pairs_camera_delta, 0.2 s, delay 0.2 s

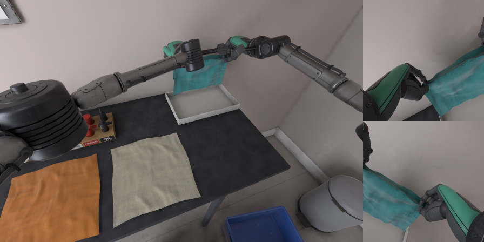R 184 -257 676, -23 28 93, -29 -93 21, 0, tips 17 42 123, 22 55 122, 4 45 115, -10 42 60, -22 40 55. L -11 -215 623, -11 26 96, 30 93 -22, 0, tips 18 -42 123, 22 -56 124, 4 -44 114, -10 -40 66, -21 -39 60. Base. Head -9 41. Camera 511, 2 -68 -74

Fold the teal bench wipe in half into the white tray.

R: position x=-11 y=-5 z=+38 rotation rx=+1.2 ry=-0.5 rz=+0.3 thumb thumb_x=+1 thumb_y=+13 thumb_z=-5 index index_x=-2 index_y=-10 index_z=-4 middle middle_x=+1 middle_y=-4 middle_z=-3 ring ring_x=+0 ring_y=+0 ring_z=+0 little little_x=+0 little_y=+0 little_z=+0 | L: position x=-12 y=-7 z=+38 rotation rx=+1.7 ry=-0.4 rz=+0.4 thumb thumb_x=+1 thumb_y=-12 thumb_z=-5 index index_x=-1 index_y=+11 index_z=-5 middle middle_x=+1 middle_y=+3 middle_z=-1 ring ring_x=+0 ring_y=+0 ring_z=+0 little little_x=+0 little_y=+0 little_z=+0 | base forward=+0 left=+0 turn_left=+0.0 | head pan=-0.2 tilt=+0.0
